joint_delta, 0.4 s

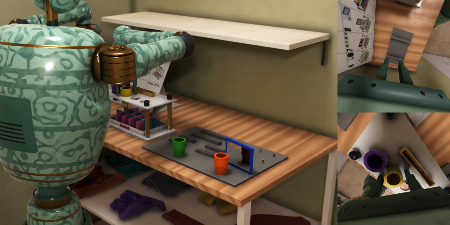R joints 100 15 -91 97 126 -108 75, 449 -15 160, 0 0 -100, 66 -76 0, 58. L joints 101 38 -82 69 133 -126 -33, 589 288 227, -1 0 -100, -95 32 1, 27. Torso joints 315. Base. Camera -1055 -1008 685, 83 44 -33, 47 -88 -1

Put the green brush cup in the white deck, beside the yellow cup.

R550534504539569477507500 L500500500500500500501500 B500500500
